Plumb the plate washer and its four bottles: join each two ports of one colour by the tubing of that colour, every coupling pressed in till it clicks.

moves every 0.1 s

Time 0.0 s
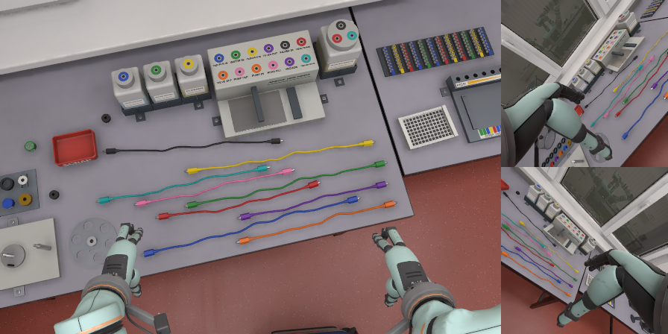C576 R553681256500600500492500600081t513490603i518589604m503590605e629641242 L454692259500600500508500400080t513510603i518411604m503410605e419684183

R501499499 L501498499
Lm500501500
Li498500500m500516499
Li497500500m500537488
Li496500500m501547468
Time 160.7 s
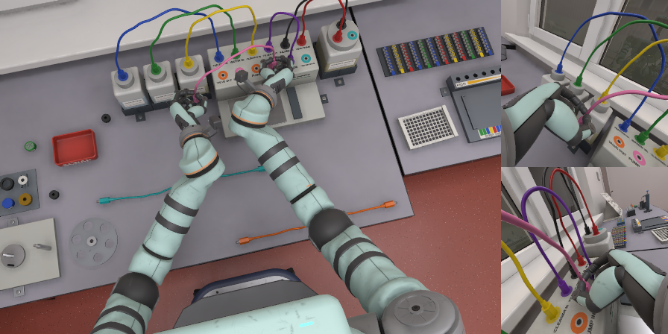C576 R515741380480543588598502522000t517531589i516545591m505538553e541725276 L471734354536544583592497462000t515468590i516454592m506462553e445731245

R501513500
R501511500
R501506499
R501500499
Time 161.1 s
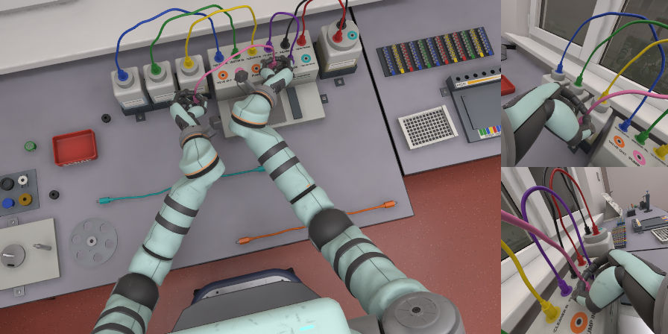C576 R515742380479543588598502522000t517531589i516545591m505538553e541725276 L471734354536544583592497462000t515468590i516454592m506462553e445731245

R501499499
R501499499500500501500
hold
hold
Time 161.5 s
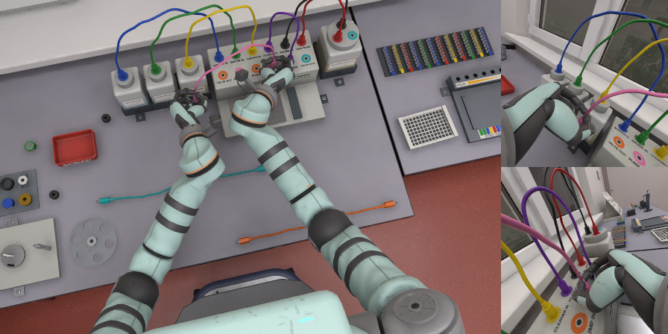C576 R515741380479544587598503522000t516531590i516545592m505538553e541725275 L471734354536544582592497462000t515468590i516454592m506462553e445731245

hold
Rt499506497i501494496m500500502
Rt499500499i500501498m500500505
Rt499496501i500506500m500499509
Rt499496501i499507500
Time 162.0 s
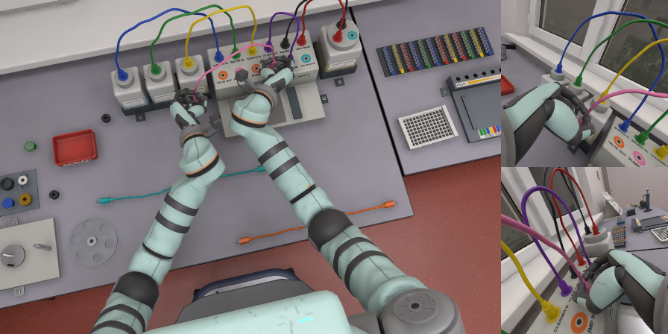C576 R515741380479544587598503522000t516530590i516548591m506537557e541725275 L471734354536544582592497462000t515468590i516454592m506462553e445731245

Rt499496501
R501498499t499497500m500500502
Ri500501500
Rt500499500i500499500
R500497499t500501500i500499500
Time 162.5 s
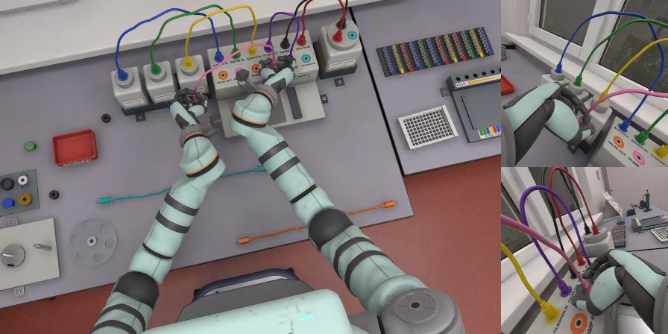C576 R515741380479544587598503522006t514526590i515553592m506536562e542725275 L471734354536544582592497462000t515468590i516454592m506462553e445731245

R500496498
R501495494
R503494488
R505490480e507511487
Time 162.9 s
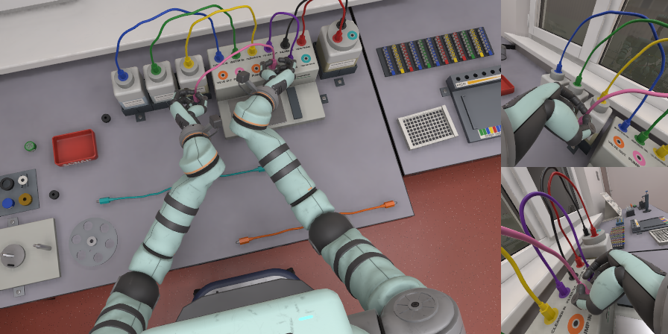C576 R515740377479544587598503522005t515527590i515552592m506536562e542727273 L471734354536544582592497462000t515468590i516454592m506462553e445731245

R506487472e512514483
R507486466e511516478
R508487464e508515474
R506490470e508511481
